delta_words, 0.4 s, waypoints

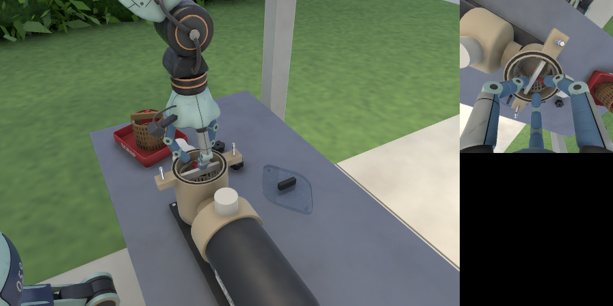R -70 416 505, 1 100 0, -43 1 90, 29, tips 0 -22 147, 20 12 147, -20 11 146. Base. Camera 1248, -1 63 78, 100 2 0

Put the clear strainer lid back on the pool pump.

R right 46 up 40 away 18 ccw 1 close 1t500500500i499500500m500500500 B500500500
